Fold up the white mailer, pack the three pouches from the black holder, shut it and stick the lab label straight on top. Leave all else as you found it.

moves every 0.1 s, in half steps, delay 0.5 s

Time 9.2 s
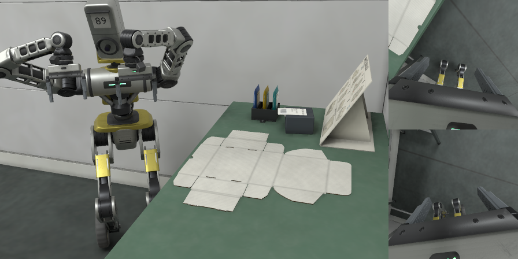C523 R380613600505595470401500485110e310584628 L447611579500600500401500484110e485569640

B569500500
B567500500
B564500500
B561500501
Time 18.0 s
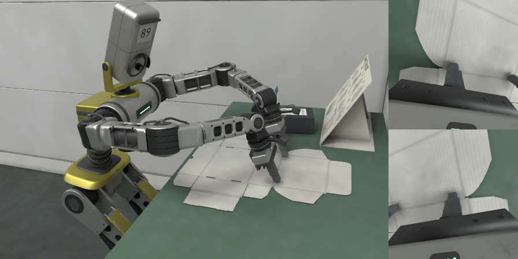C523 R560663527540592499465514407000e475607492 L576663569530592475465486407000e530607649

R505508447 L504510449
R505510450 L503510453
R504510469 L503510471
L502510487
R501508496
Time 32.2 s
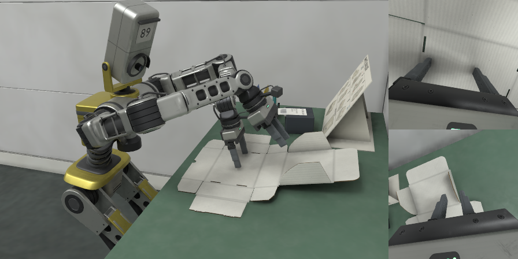C523 R562623512558580485457514411024e466588490 L536663566526596491466500406100e528597642

R507548473577544512497
R511552481571542517500
R515556489563538522500e506542502
R523566499559536527500
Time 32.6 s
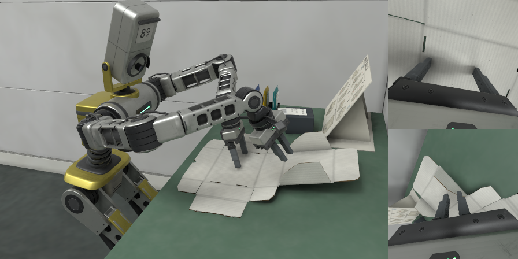C523 R562632506553584514432552448012e464599483 L536663566526596491466500406100e528597642

R528574505558534533492
R530572513553530532500
R530564523546526529500
R528542544526514518500
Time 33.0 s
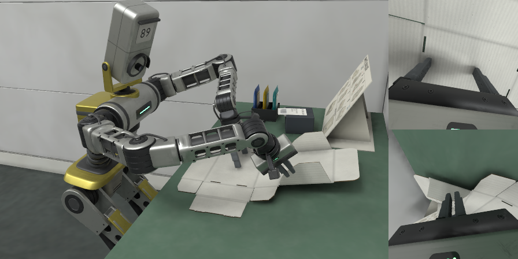C523 R563642501553574542418556505008e462611479 L536663566526596491466500406100e528597642

R523516562510504507500
R500480556505496503500
R473454542507490507500
R451438536512484508500
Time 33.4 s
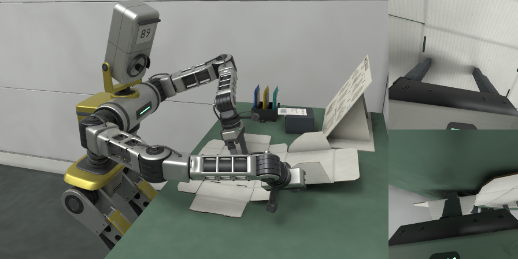C523 R569657503549564558414525545000e470621485 L536663566526596491466500406100e528597642

R435438535513480509500
R424444533512480511500
R418452534510482510500
R414466533504486508500e443486456
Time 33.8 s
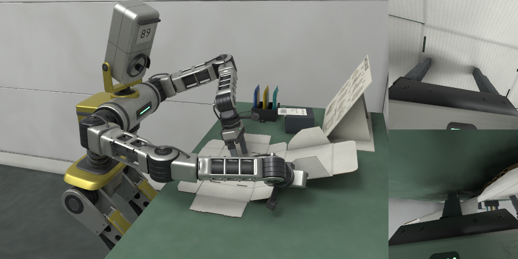C523 R570656515545562565413513548000e474623489 L536663566525596491466500406100e528597642

R414482533498492506500e440484456
R424514530491496506500e445490464
R436544526484496509500
R451562522478496511500
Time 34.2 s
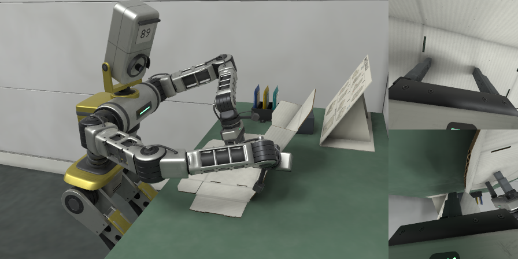C523 R556645521533558574408504538000e468620483 L536663566525596491466500406100e528597642

R467568516478498511500
R483548507
R491540503494498508500
hold
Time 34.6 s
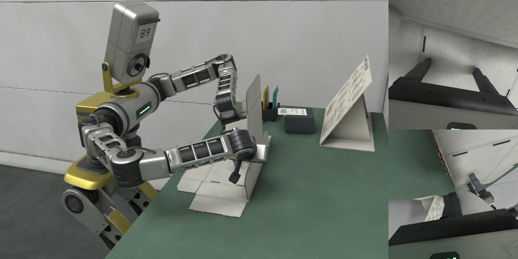C523 R537644527527563573406502534000e452617472 L536663566525596491466500406100e528597642

R497532501495498507500
hold
R520508492504498501500
R554474481519498496500
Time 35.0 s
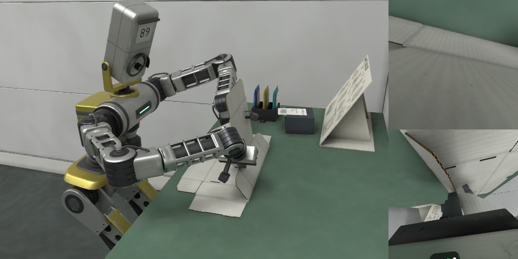C523 R533648529526570567406502534000e451616471 L536663566527596490466500406100e528597642

R589470469523502492500
R609492461515508489500
R605528463504512488500
R594552466494516488500
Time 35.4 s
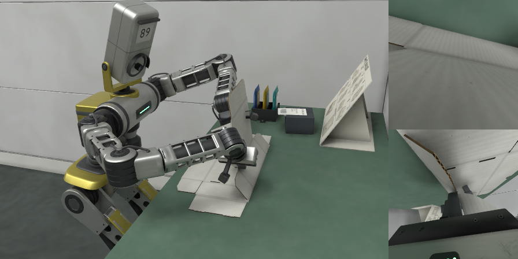C523 R533649529524570567406501533000e451616471 L536663566527596490466500406100e528597642

R561546447488516492500
R518522418491510496500
R496508424495506497500
R496504463
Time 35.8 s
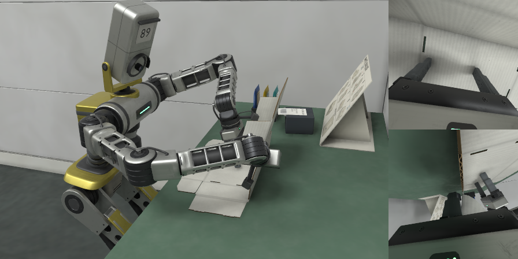C523 R552645523531558575407502536000e462619478 L536663566526596491466500406100e528597642

hold
hold
R496506492468482500500
R490510483437462500500
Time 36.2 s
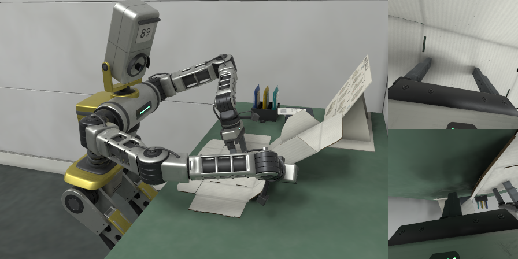C523 R561652510540561569410509544000e469622484 L536663566525596491466500406100e528597642

R486510481422454500500
R483516479420454500500e518444522
R487522484427458500500e510454517
R489526488441466501500
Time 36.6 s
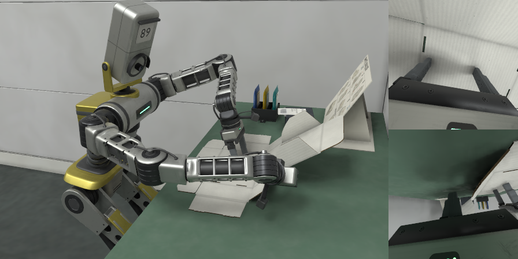C523 R561653507539563567410511542000e468622483 L536663566525596491466500406100e528597642

R482522495467478499500
R470510501491484496500
R452480503502484489500
R437452507506478485500
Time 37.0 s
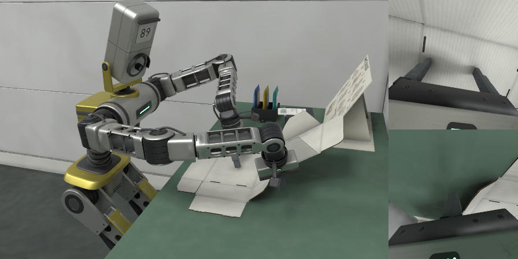C523 R558655503522592531403524498000e473611489 L536663566525596491466500406100e528597642

R429452529508464474500
R435466555509454465500
R458484578506462467500
R487500593502476472500e484504491
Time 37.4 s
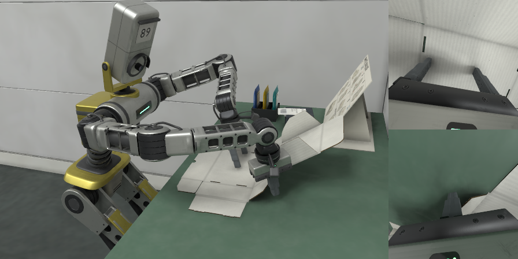C523 R552658502522597515406525476000e470607486 L536663566525596491466500406100e528597642

R512520591499492480500e516498509
R530538579498502489500
R541548557498504492500
R541548536499502494500
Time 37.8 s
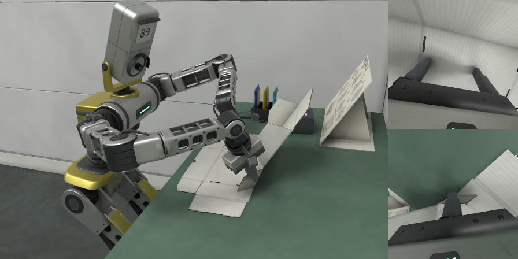C523 R538648510537589527423546455000e451606473 L536663566525596491466500406100e528597642

R526532515
hold
hold
hold
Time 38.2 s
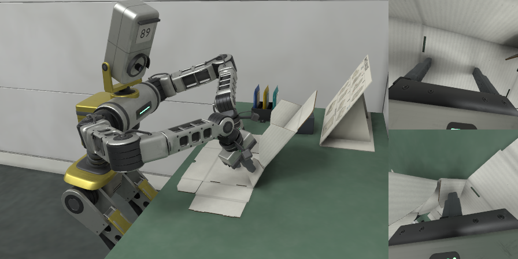C523 R541653529547584528433555450000e453607473 L536663566525596491466500406100e528597642

R477470474502498504500
R453442448503496507500
R457436429503494509500
R468444420504494512500
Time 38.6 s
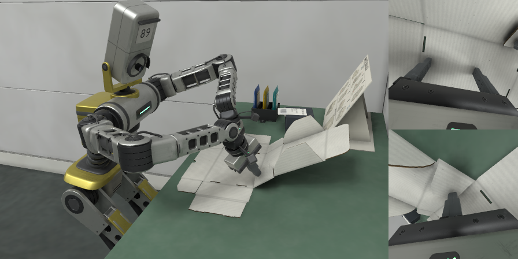C523 R545658532549583527434556450000e459609477 L536663566525596491466500406100e528597642

R462436432503496509500
R451432454
R467456477e465482491
hold
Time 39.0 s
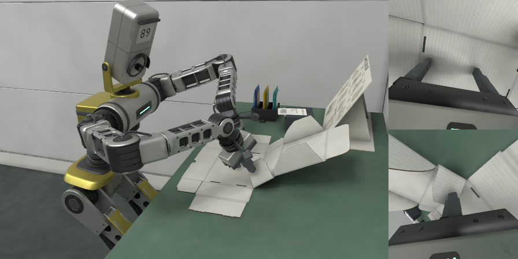C523 R539650525546584529433554450000e453608473 L536663566525596491466500406100e528597642

hold
hold
R452486513494520515500
R400470528490538532500
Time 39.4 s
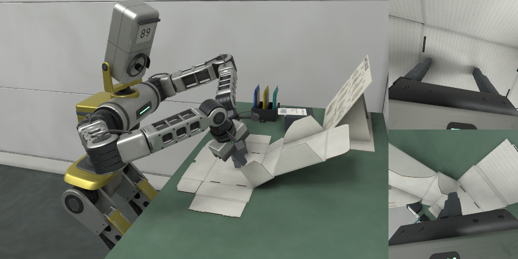C523 R530636512541585532432552449000e443605469 L536663566525596491466500406100e528597642

R387468536488546535500 L497522501502500504500
R394482541489548534500e488454511 L497522501503500507500
R405506553493548532500e498458513 L497524501505500511500
R416530566495550528500 L497524501505500513500
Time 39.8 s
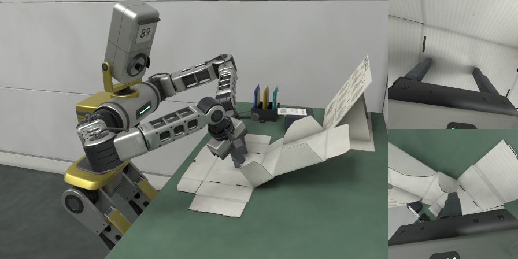C523 R525635513538588528426548452000e440602469 L536663566525596491466500406100e528597642

R427550578497552525500 L497526501506500519500
R434562585500552522500 L497528501508500520500
R441570586501550520500e557472537 L497528501506500519500
R450576582499548519500e569472548 L497528501505500518500
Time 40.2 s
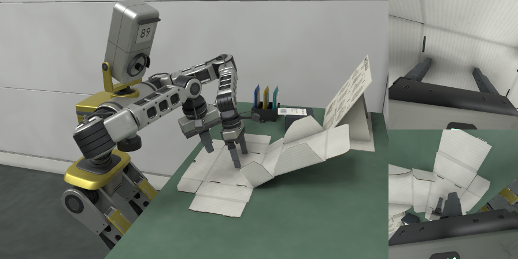C523 R504630521525596512407527476000e436595470 L536663566523597492466500406100e528597642

R471584570496542517500e581484558 L497528501504500512500
R490588554493532514500
R501574530495518507500
R505554511499508502500
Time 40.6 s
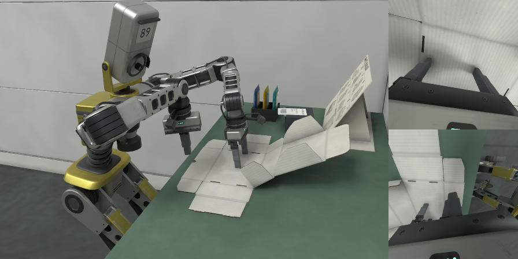C523 R486644541509600502402508518000e446587477 L536663566510599496466500406100e529599640

R503528502502502501500
L497526501501500503500
hold
hold
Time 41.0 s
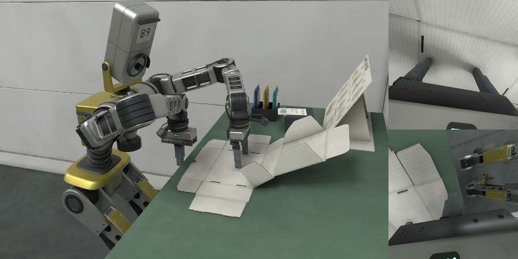C523 R483661553499600496409501541000e463586488 L536663566506600498466500406100e529600639

R515506496
R525504493503500499500
R525496493508500496500
R516488494517500493500
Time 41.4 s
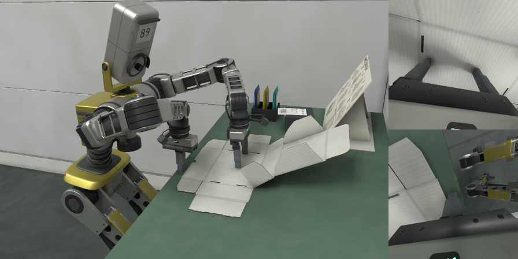C523 R483664553499600496410500543000e464587489 L536663566506600498466500406100e529600639

R515478496529496486500
R518476495534492479500
R518476495534490472500
R522472496526490467500 L496528502
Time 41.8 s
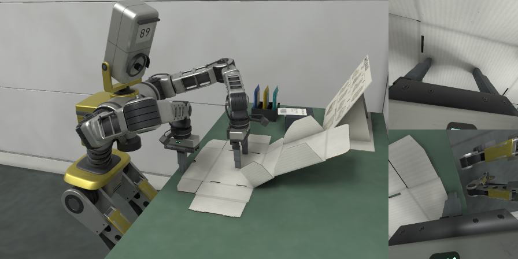C523 R485664552499600498409500542000e464588488 L536663566506600498466500406100e529600639

R526468494508490467500e453500477
R530466492493492468500e478478500
R536466491489498470500
R541466490491504474500
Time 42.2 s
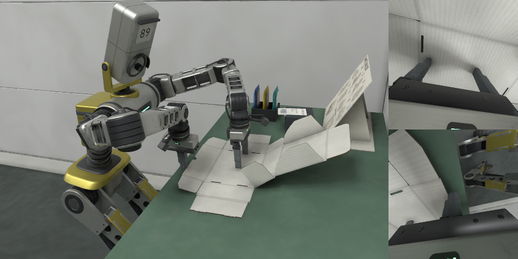C523 R486660552511597522407502537000e450595475 L536663566506600498466500406100e529600639

R548470487495506482500
R552476485
R556484475503508499500
R557490467505512506500
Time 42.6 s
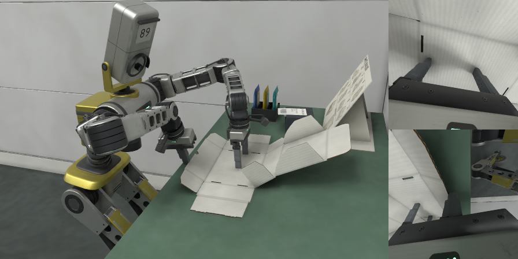C523 R489654550527593524407519532000e444594472 L536663566506600498466500406100e529600639

R562502460507510505500
R568512462506504499500e505516496
R564524467502502497500
R555530473
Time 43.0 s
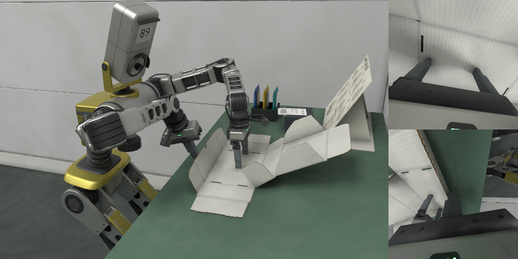C523 R499648547536591521411528535000e443592473 L536663566506600498466500406100e529600639

R534520482498502496500
hold
hold
R505500493
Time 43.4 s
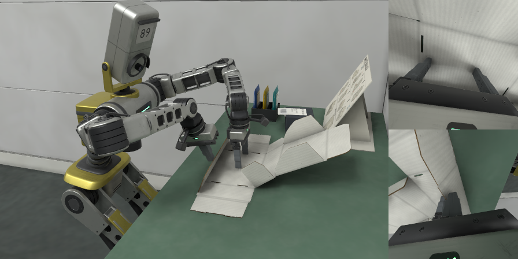C523 R510649541535591524412524540000e444595473 L536663566506600498466500406100e529600639

R484486501500500500500
R463472511499500502500
R446474521498500503500
R439486528495498504500
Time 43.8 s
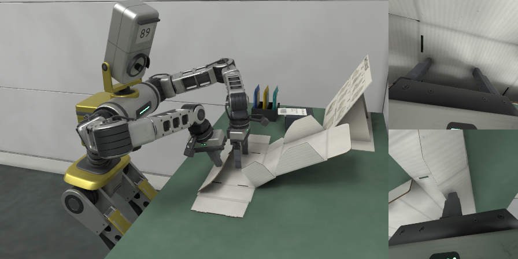C523 R515652539537590523412525541000e447597473 L536663566506600498466500406100e529600638

R431508533493498503500e494478505
R433522534494500501500e498480506
R456518521
hold
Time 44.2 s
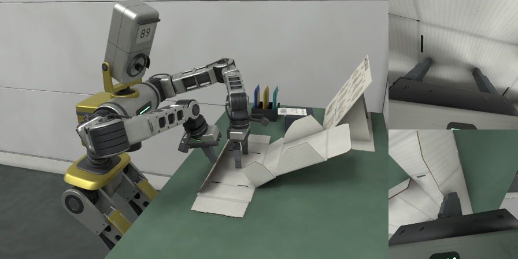C523 R507648542536591523412525540000e444595472 L536663566506600498466500406100e529600639

hold
hold
hold
hold
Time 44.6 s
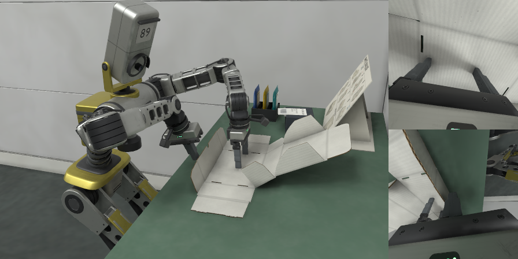C523 R495650548535592519412525539000e443592473 L536663566506600498466500406100e529600639

R499502487492464497500
R495502475484428491500
R493502468482418490500
R494502469482416490500
R494504469482416490500e473520486
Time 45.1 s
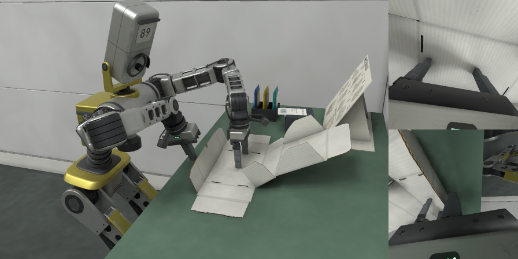C523 R494651548535592519412525539000e443592473 L536663566506600498466500406100e529600639

R493504468481414489500e476516489
R493502464479408488500e483514493
R493502461479404488500
R492502458482418490500
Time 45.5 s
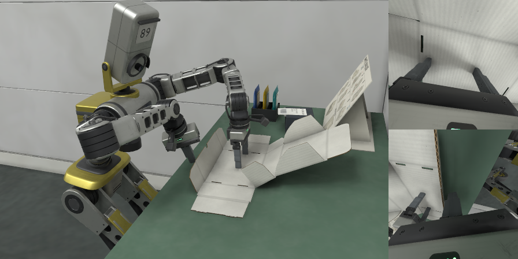C523 R493651544530592524405532497000e438597469 L536663566506600498466500406100e529600639

R497502454487442494500
R519498445493468495500
R544494440
R571500454501498503500
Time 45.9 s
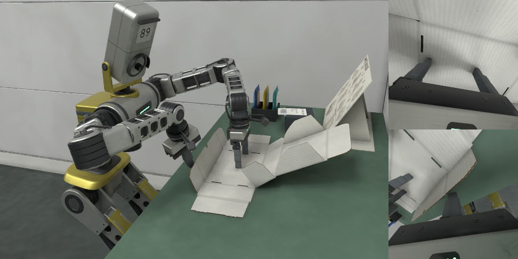C523 R491651536520594528431534436000e432601467 L536663566506600498466500406100e529600639

R589508481e568486518
R587512519499500502500
R578520556500500500500
R558530591503500499500
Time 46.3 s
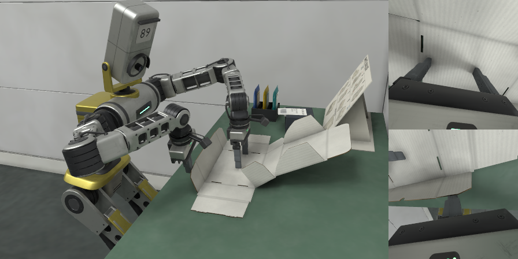C523 R493651524513595527470530409000e429605466 L536663566506600498466500406100e529600639

R538540611506498499500
R513548611
R491486445497502501510 L517494507498496499500
R492464407496504502505
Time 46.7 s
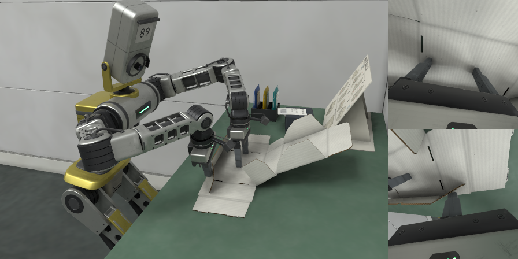C523 R506650520510596526470528409000e440603469 L537663566506600496467498405097e529600640

R493482461 L507496497
R498502503
hold
L500500500
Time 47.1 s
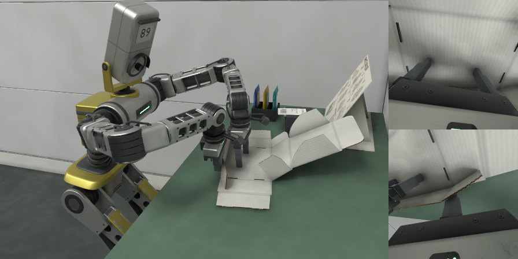C523 R513656538508596526470527409000e455602476 L537663567506600498467500406101e529600640

hold
R497502483499494497500 L510500507500494500500
R492502438497480491500e459506482 L531496522503476499500
R498506408495472487500 L544494531504466498500
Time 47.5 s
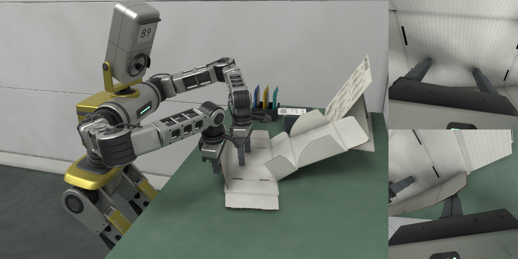C523 R512651526507597524468525409000e448602472 L539662568507600495469498405100e529600642

R522516415494478488500 L539498527504472498500
R551526440492488490500 L531502522501484498500
R571532461492496490500 L520506516500494500500
R568534476494500491500 L512510511500498500500
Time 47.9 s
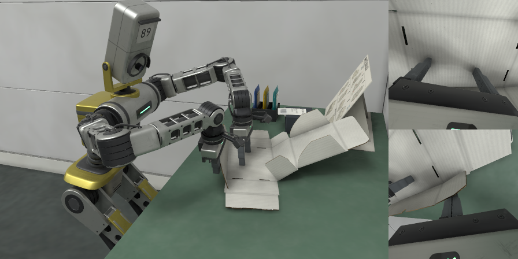C523 R511651523508597524472525407000e444603470 L541662569507600496473498404100e529600643

R544534486 L506516502
R521530495 L501518498
R511528498 L498520499
R510524500498500499500 L498524499
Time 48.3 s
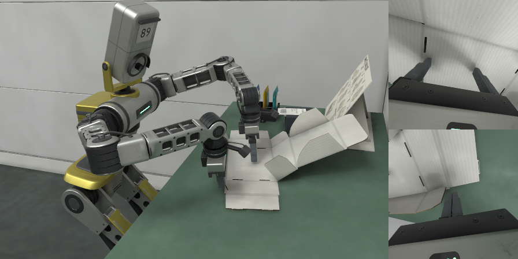C523 R516655508513597522487523404000e442606469 L548661574508600499490500400100e529599645

R507516500 L498526499
R506514502 L499526502
hold
hold
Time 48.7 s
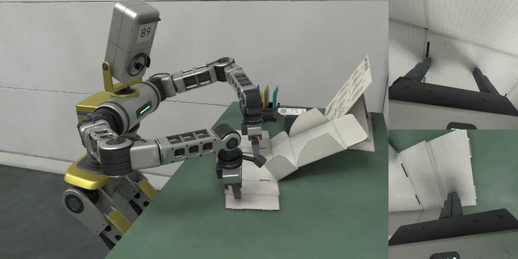C523 R526662504516597519488521403000e449609471 L550663575509600499491500400100e529601645

R484514499500506500500 L490526493501506503500
R463514497501510498500e458494483 L480526486501510503500
R445514496502512501500e450500480 L472526481501514503500
R441516493501514503500e448508481 L469526478501516503500
R440518495501514506500e448506484 L467526477501516503500
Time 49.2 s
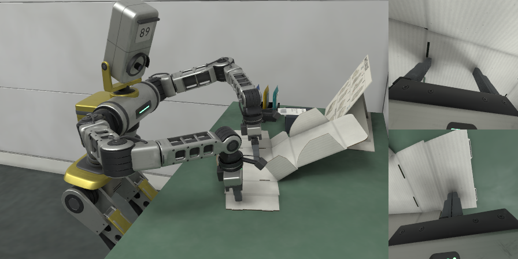C523 R527663504517597519488521403000e449609471 L550663575509600499491500400100e529601645

R440516495502512504500 L467526477501516503500
R440516495502512504500 L468526480501514503500
R442516496501514506500 L468526480501514503500
R442518499501514506500 L467526477501514503500
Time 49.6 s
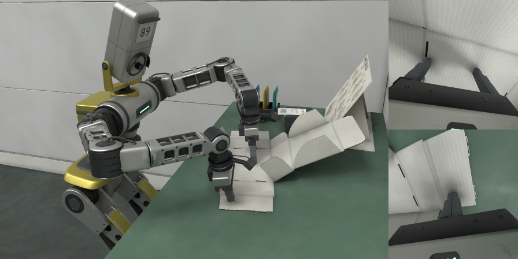C523 R519663503520596517481521404000e443609468 L547663573509600498485500401100e529600644

R441518501501512506500 L466526479499516504500
R441516501501512506500 L465526476501516506500
R444516500501512506500 L469526478502514504500
R463516501502508504500 L476526486
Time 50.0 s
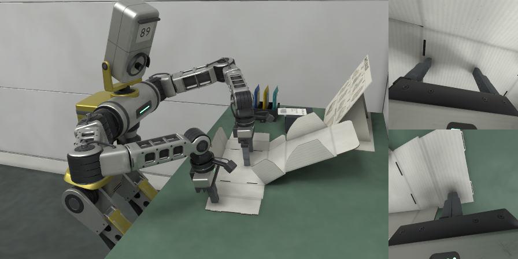C523 R508663502522596515472521406000e431610465 L542663569510599498475500403100e529600642

L485526494501504503500
hold
L489526498
R491510506
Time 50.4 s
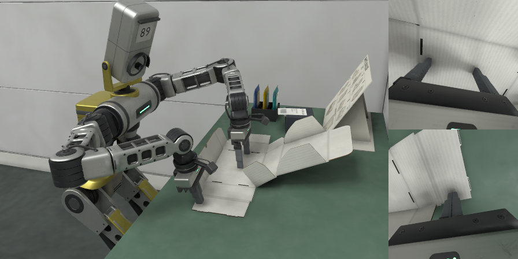C523 R496663502523596513463521409000e420611464 L537663565509600497466500406100e529600639

R474484516505496506500
R453458533509492508500
R439460553514488507500
R438480572518486510500
R474492587513490509500e527480499
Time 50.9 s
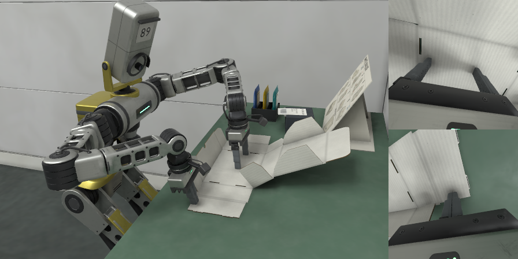C523 R494663502523596513461521410000e416612464 L536663564509599496464500407100e529600638

R520490587
R554480542503498502500
R571472493
R584476480502500501500
